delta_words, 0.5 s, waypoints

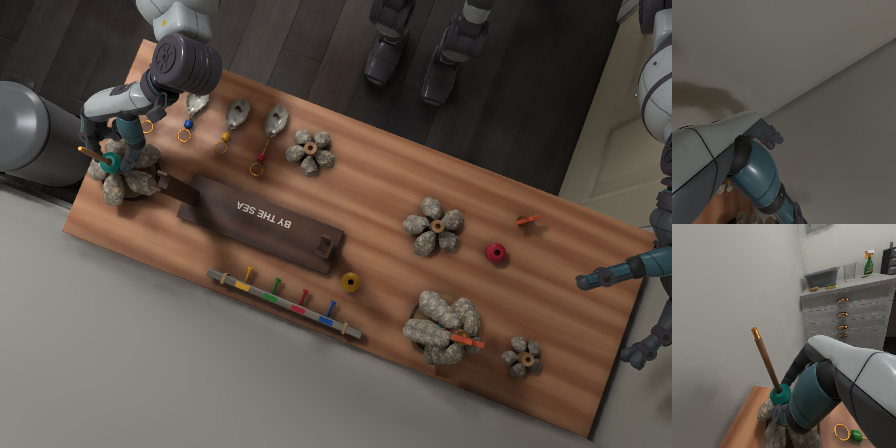R -406 1050 199, -25 71 -66, -94 -1 34, 18, tips 22 32 153, 23 84 155, 9 56 78. L 383 832 -69, -80 14 -58, -59 -29 75, 119, tips 21 14 152, 30 -130 154, 6 -130 154. Base. Camera 1166, 0 100 8, 100 0 0

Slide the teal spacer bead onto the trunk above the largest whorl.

R down 2 open 5t500496500i500505500m500500500 L down 1i500500500m500500500 B500500500
